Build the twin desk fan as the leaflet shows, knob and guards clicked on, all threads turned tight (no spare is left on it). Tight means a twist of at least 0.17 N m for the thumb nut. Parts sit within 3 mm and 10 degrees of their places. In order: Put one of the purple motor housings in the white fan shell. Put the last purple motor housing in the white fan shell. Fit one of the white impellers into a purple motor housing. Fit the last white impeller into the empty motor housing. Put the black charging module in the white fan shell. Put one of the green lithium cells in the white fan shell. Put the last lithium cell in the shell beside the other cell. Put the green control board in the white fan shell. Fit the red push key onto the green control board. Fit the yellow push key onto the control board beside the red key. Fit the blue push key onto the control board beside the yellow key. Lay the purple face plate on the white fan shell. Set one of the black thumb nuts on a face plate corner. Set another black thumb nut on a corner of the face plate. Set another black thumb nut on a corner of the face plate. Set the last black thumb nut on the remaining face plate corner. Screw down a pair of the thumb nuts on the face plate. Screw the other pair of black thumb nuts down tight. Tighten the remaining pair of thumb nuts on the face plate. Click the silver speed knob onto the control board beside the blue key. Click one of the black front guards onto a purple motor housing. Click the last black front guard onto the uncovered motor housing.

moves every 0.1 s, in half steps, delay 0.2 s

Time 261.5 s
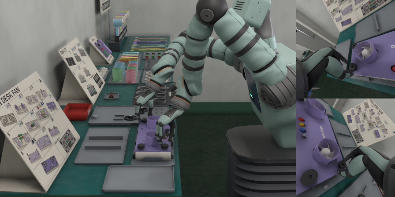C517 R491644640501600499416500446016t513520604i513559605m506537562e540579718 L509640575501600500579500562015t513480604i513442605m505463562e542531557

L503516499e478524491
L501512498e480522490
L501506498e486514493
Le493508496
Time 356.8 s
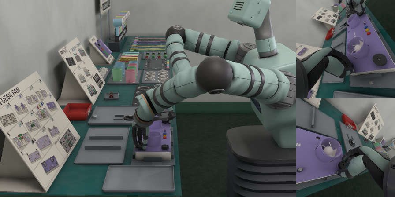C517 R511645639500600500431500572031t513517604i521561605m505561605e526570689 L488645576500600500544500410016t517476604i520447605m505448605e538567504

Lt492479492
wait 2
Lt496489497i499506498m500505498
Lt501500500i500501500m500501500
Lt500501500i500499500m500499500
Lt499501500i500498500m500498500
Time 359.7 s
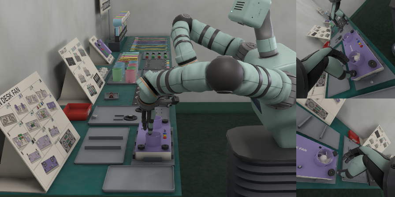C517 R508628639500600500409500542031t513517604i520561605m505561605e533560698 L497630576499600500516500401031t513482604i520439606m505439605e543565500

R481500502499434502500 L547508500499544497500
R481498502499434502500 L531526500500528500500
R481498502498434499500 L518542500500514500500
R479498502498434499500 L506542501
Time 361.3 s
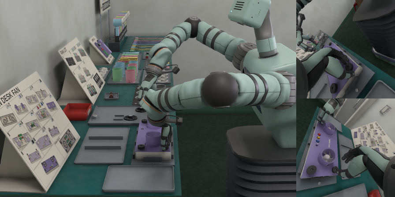C517 R495628640500600500437500422031t513517604i520561605m505561605e546565719 L509645576500600500476500403031t513482604i520439606m505439605e540575498

hold
hold
hold
R496508500503506499500 L500496500502500501500
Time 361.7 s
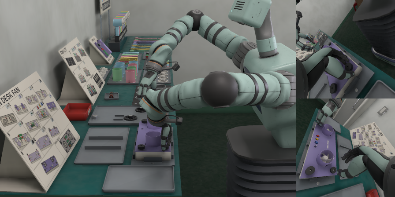C517 R495625640499600499437499423031t513517604i520561605m505561605e548557716 L509645576500600499476499403031t513482604i520439606m505439605e540574499

R487518498503512499500
R486530497500514500500
R489540499500512500500
R496542500
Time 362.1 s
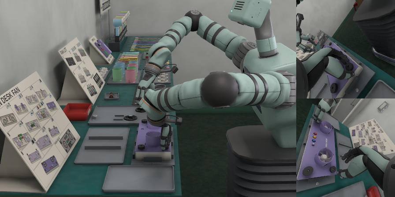C517 R492628640500600500432500427031t513517604i520561605m505561605e546557715 L508644576500600500476500403031t513482604i520439606m505439605e540575499

R501542503
R504540502
R503538499
R503530499
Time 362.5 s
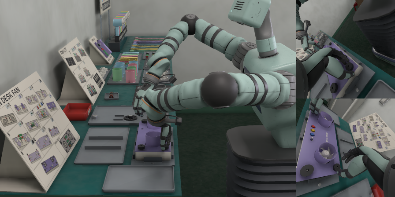C517 R491638640500600500429501429031t513517604i520561605m505561605e543561713 L508644576500600500476500403031t513482604i520439606m505439605e540575499

R502518501
R502508501
hold
hold
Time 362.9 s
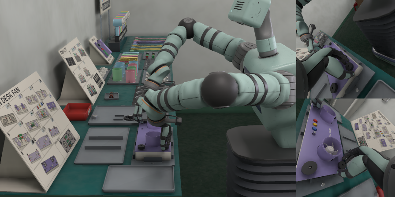C517 R491644640500600500429500429031t513517604i520561605m505561605e540565713 L508644576500600500476500403031t513482604i520439606m505439605e540575499

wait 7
L503498499
R504498502t500502500i500497500m500498500 Lt500497500i500503500m500503500
Rt500504500i500495500m500496500 Lt500495500i500506500m500505500
Rt500504500m500496500 L502498501m500505500
Rt500504500i499495500m500496500 Lt500496500i500506500m500505500
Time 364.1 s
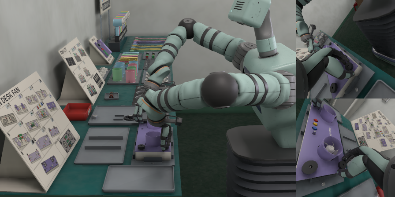C517 R491645640500600500429500429029t513518604i520559605m505560605e540565713 L508645576500600500476500403028t513481604i520441606m505441605e540575499

Rt500503500i499495500m500495500 Lt500496500i500506500m500505500
Rt500503500i499500500 Lt500501500i500501500m500505500
Rt500499500i500499500m501500500 Lt500497499i500504499m500502499
Rt501508498i499494498m500497498 Lt501487496i499508497m500505497
Rt501516495i499490497m500493497 L503498499t502479493i498512496m500508496
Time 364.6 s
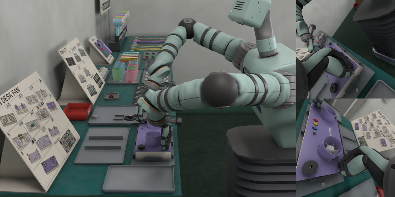C517 R491645640500600500429500429020t513522604i520556606m505555606e540565713 L508645576500600500476500403020t513478605i520445606m505447606e540575499

Lt502483495i498510497m500507497
R503496499500502500500i499491497m500493497 L503496499500502500500t502485496
R503496499500512500500t501515495i499490497m500493497 L503496499500510500500
R503496499499520502500t501516495 L503496499500518500500t503484495
R503496499499522502500m499492497 L503498499500522500500t502485496
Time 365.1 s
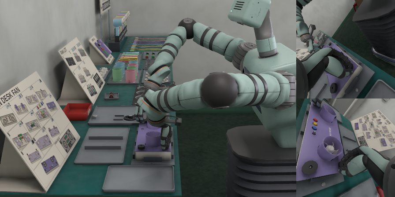C517 R491645640500600500428500431018t513524604i520554605m505554605e540565713 L508645576500600500474500403017t512476604i520446606m505447605e540575499

R503496499500522500500t502517495 L504498500500524500500t502483495i498512496m499508497
R502496501500522500500 L504496500500524500500t501481493i498513495
R504496502500522500500m500491497 L503496499500522500500t501479492i498514495m500509496
Rt504519494i497490497 L503498499500514500500
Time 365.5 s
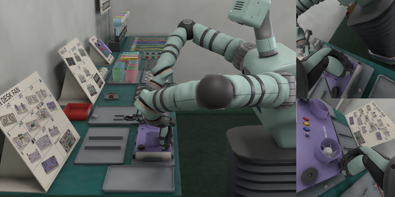C517 R491645640500600500417500444017t512524604i521553605m505554605e540567713 L508645576500600500458501409016t514476604i520446606m505448605e538577500

R502496501502504501500t505519493m500490496
Rt505520492i497489496m499489495 L504496500t499479492
Ri497488496
hold
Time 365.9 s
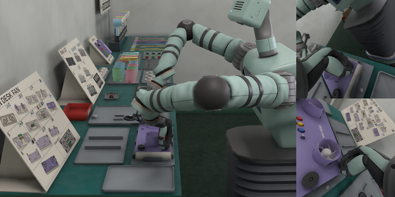C517 R491645640500600500413500450017t511525604i521553605m505554605e539567712 L508645576500600501451501413016t515475604i519446606m505448605e536578502

R502496501t505521493
hold
hold
R502496501500510500500 L504496500500510500500
R502496501500522500500 L504496500500520500500
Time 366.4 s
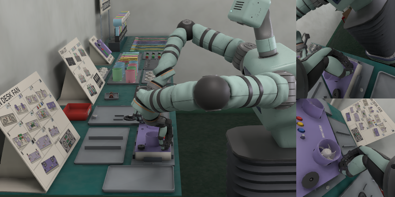C517 R491645640500600500413500450016t511525604i520553605m504553604e539567712 L508645576500600501451501413016t515475604i519446606m505448605e536578502

R502496501500524500500e491496487 L504496500500524500500
R502496501500524500500 L504496500500526500500t498479492
R502496501500524500500 L504496500500526500500
R504496502500524500500t507521492m501491496 L505496498500524500500
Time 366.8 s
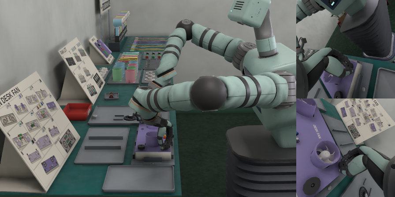C517 R491645640500600500406500465016t511525604i520553605m504553604e538566710 L508645576500600501437501422016t515475604i519446606m505448605e534579505

R504496502499526502500 L504496500499524502500
R502496501502524501500 L504496500499524502500
R502496501502514501500 L504496497500516500500e487500516
Lt497479492m500508496
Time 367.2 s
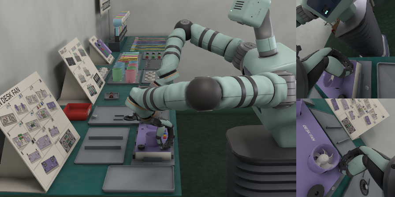C517 R491645640500600500402500481016t511525604i520553605m505554605e537566708 L508645576500600501426500433016t515475604i519446606m505448605e532579507

R502496501500502500500
hold
hold
R502496501500510500500 L504496500500512500500
R502496501500520500500 L504496500500522500500t496480492
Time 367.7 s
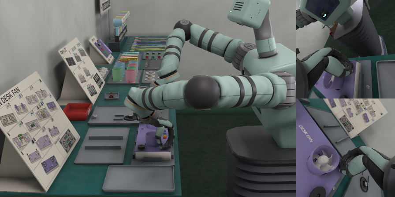C517 R491645640500600500401500485016t511525604i521553605m505554605e536566707 L508645576500600501423501436016t515475604i519445606m505448605e531579508

R504496502500524500500t508521492m499490496 L503496499500526500500
R504496502500524500500 L503496499499528502500
R502496501500524500500 L504496497499528502500
R502496501502522501500 L504496497500526500500e487518516
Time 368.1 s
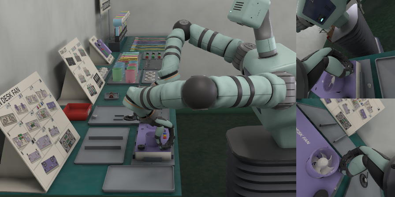C517 R491645640500600500400500496016t511525604i521553605m505554605e534566705 L508645576501600501416501446016t515475604i519446606m505449605e529580511

R502496501502514501500 L504496497500516500500
Lt495479492i499514495m500507497
R503496504t510521492i497487495
R503496504500502500500
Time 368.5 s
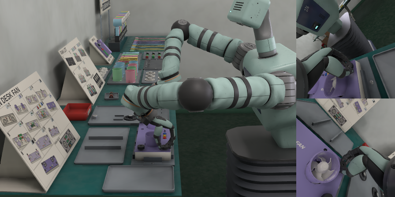C517 R491645640500600500401500510016t511525604i521553605m505553605e533566701 L508645576500600501408500460016t515475604i519445606m505449605e528582513

hold
Lt494479492
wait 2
R501496503500510500500 L504496500498512499500e493516510
R501496503500518500500 L504496500500520500500e492524512
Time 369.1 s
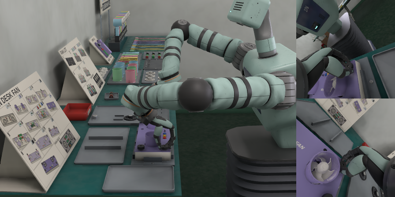C517 R491645640500600500401500511016t512525604i521553605m505553605e533566701 L508645576500600501408500460016t514475604i520446606m505449605e528582513

R503496504500522500500 L504496500500522500500e492528512
R504496502500522500500 L503496499499520502500e493530510
L504496497499514502500
R503496504502506501500
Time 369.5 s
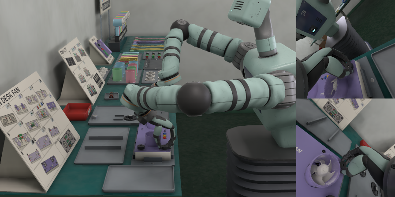C517 R491645640500600500402500521016t512525604i521553605m505553605e532565699 L508645576500600501405501470016t514475604i520446605m504449605e527585514

Lt493479492
R503496504500502500500
hold
Rt510522491
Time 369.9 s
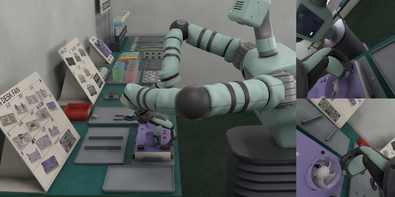C517 R491645640500600500404500526016t512525604i521552605m505553605e531565697 L508645576500600501403500475015t514475604i520446605m504449605e526588515

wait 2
Rt505511497i498494498m500495498 Lt496489496i499507498m500503498
Rt499500500i500499500m500499500 Lt501500500i500501500m500501500
Rt500499500i500501500m500501500 Lt500501500i500499500m500499500
Rt501499500i500502500m500502500 Lt499501500i500498500m500498500
Rt501499500i499502500m500502500 L503498499t498502500i500498500m500497500
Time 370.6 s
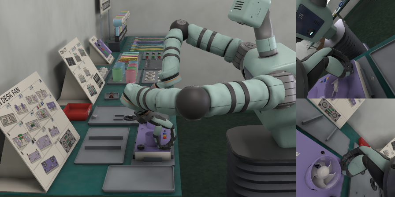C517 R491645640500600500403500526018t511523604i521553605m505554605e531565698 L508645576500600501403500475017t515477604i520445606m504449605e526588515

Rt501498500i499502500m500503500 Lt499502500i500497500m500496500
Rt501494500i499506500m500505500 Lt499506500i500495500m501492500
Rt501495500 Lt499505500m502492500
Rt500497500m501503500 Lt499503500m501495500
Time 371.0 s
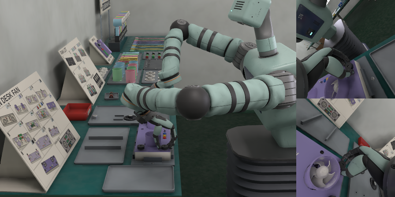C517 R491645640500600500404500527025t512520604i520558606m505558605e531565698 L508645576500600500403500476025t514480604i520441606m504443605e526588515

Ri500501500m501502500 Lt499500500
hold
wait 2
R503494499500494500500
R503490499500488500500
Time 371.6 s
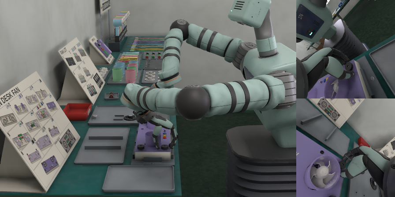C517 R491645640500600500404500527032t512517604i520561606m506561605e531565698 L508645576500600500403500476031t513483604i520439606m505438605e526588515

R502482501500478500500
R502478501500472500500
R502482501500476500500
R502488501500482500500
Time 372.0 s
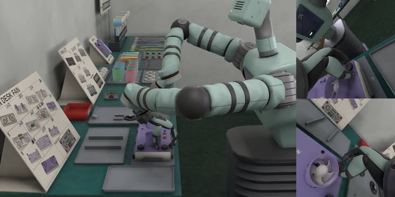C517 R491642640500600500401500515032t512517604i520561606m506561605e533564702 L508645576500600500403500476031t513482604i520439606m505438605e526588515

hold
hold
R502496501
hold
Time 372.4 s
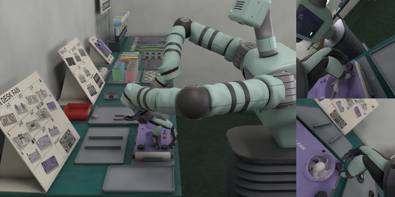C517 R491641640500600500400500504032t512517604i520561606m506561605e535563704 L508645576500600500403500476031t513482604i520439606m505438605e526588515

hold
Rt500497501i499504501m499497499
Rt500489502i497513502m499486490
Rt500480501i495520500m499476473
Rt500477498i494520497m500481465
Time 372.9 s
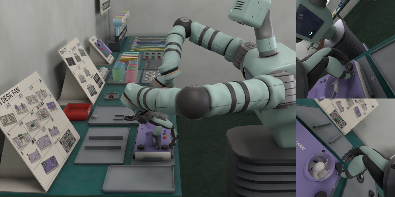C517 R491640640500600500400500504036t512513605i519567607m505556602e535563704 L508645576500600500403500476031t513482604i520439606m505438605e526588515

Ri495515496m501491471
Rm501498487
Rm500499495
Ri500501500m500500497
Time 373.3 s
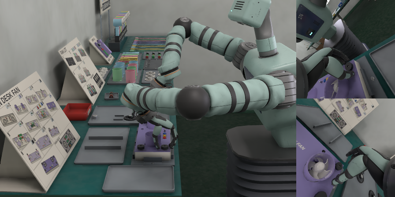C517 R491640640500600500400500504059t512491604i513588604m505537566e535563704 L508645576500600500403500476031t513482604i520439606m505438605e526588515

hold
hold
R503478499 L503484499e502562496
R503462499 L502482496e503572495
R503470499 Le503534499
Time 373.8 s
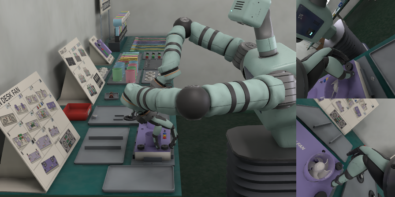C517 R491640640500600500400500504060t512490603i513589604m505537563e535562704 L508644576500600500403500476031t513482604i520439606m505438605e526593514

hold
hold
hold
R502482501 L502496501500490500500
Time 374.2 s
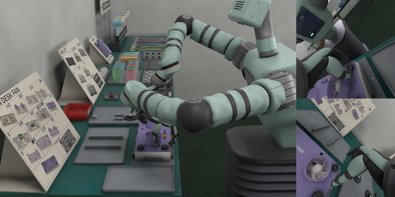C517 R491635640500600500400500504060t512490603i513589604m505537563e536561704 L508643575500600501403500476031t513482604i520439606m505438605e527597514

R503470499 L502492501500480500500
R503472499 L503474499500464500500
R503482499 L503456499500450500500
R502490501 L503450499500442500500
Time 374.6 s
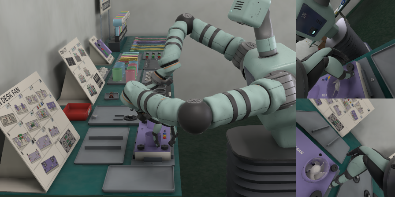C517 R491633640500600500400500504060t512490603i513589604m505537563e537559705 L508643575500600500405500469031t513482604i520439606m505438605e528597512

L502452501502444501500
L500468496502454501500
L496484487500462500500
L490490468501460498500
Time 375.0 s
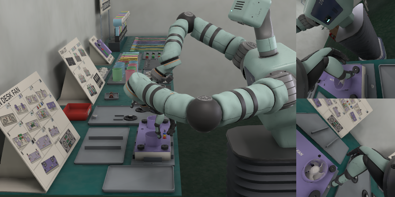C517 R491631640500600500400500504060t512490603i513589604m505537563e538558705 L508632575499600500428499431031t513482604i520439606m505438605e534591503

L483488451501454498500
R503496499 L478486437500444500500
L476484429500436500500
L476484425500434500500
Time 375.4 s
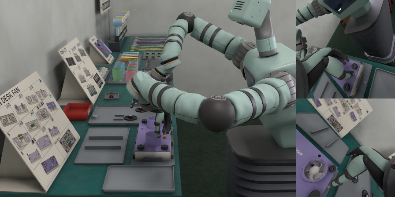C517 R491631640500600500400500504060t512490603i513589604m505537563e538558705 L506631569500600500450500413031t513482604i520439606m505438605e540590496

L474484424500432500500
L473484426500432500500
L475482426499434502500
L476484432499438502500
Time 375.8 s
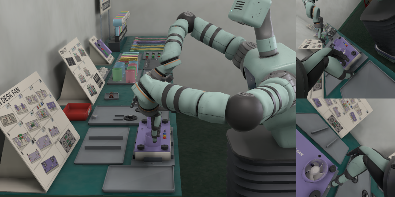C517 R491630640500600500400500504060t512490603i513589604m505537563e538558705 L499628552500600500499500400031t513482604i520439606m505438605e555584486

L478486437500442500500
L484488456500458500500
L491490473500474500500
L497494489
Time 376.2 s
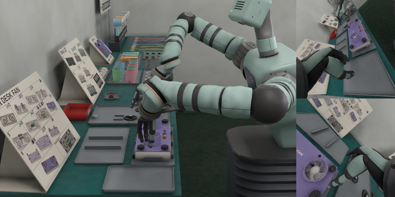C517 R491630640500600500400500504060t512490603i513589604m505537563e538558705 L493625537500600500545500411031t513482604i520439606m505438605e566578481

hold
L502496501497500501500
hold
hold
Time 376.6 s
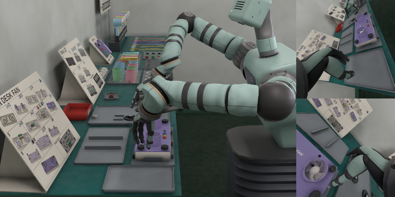C517 R491631640500600500400500504060t512490603i513589604m505537563e538558705 L492624533500600500555500417031t513482604i520439606m505438605e569577481

hold
B502498510
B505495527
L501498503 B508492544
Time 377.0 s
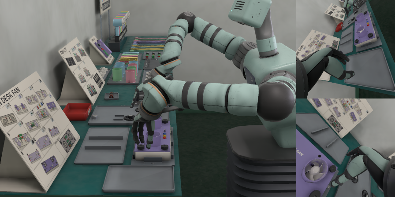C517 R491630640500600500400500504060t512490603i513589604m505537563e538558705 L492624533500600500555500417031t513482604i520439606m505438605e569577481

B511490555
B512489558
B511489555
B508491544
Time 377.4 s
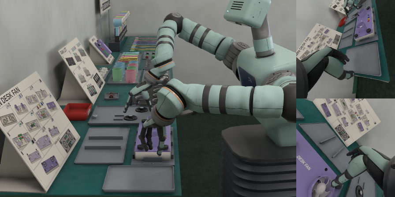C517 R484631625500600500401500490060t512490603i513589604m505537563e524558697 L500624519500600500566500425031t513482604i520439606m505438605e581577479

B505495527
hold
hold
hold
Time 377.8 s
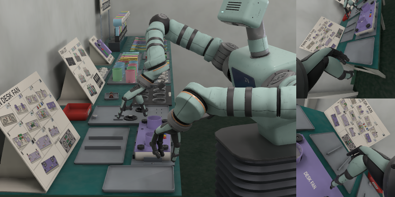C517 R480630613500600500402500479060t512490603i513589604m505537563e509558687 L508624509500600500574500433031t513482604i520439606m505438605e595577478

hold
hold
hold
hold
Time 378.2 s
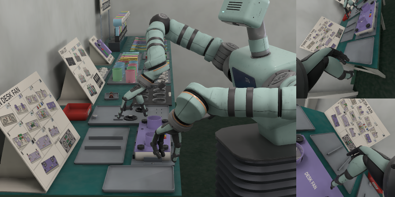C517 R480630613500600500402500479060t512490603i513589604m505537563e509558687 L508624509500600500574500433031t513482604i520439606m505438605e595577478

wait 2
R494498515500508500500t501503501i500499500
R484502532500520500500t501511501i500494501
R467510555500536500500t500515501i500489501
R455516576500552500500t500513500i500485501
